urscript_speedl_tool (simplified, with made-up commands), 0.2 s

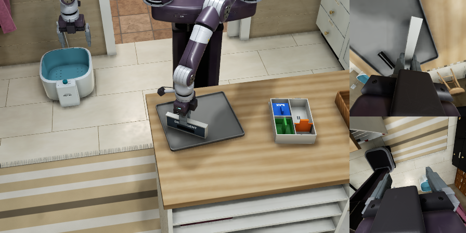R -423 1130 1540, 0 100 0, -100 0 -6, 94. L 12 1288 1253, 1 100 2, -43 2 -90, 19. Base. Camera 1361, -2 71 70, 100 2 0

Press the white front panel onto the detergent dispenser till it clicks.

right: speedl(in_tool([0.000, 0.000, 0.000, 0.00, 0.00, 0.00]), a=5)
right: rq_move(0)
left: speedl(in_tool([0.004, -0.005, -0.164, 0.02, 0.02, 0.04]), a=5)
left: rq_move(255)
set_base([0.000, 0.000, 0.00])
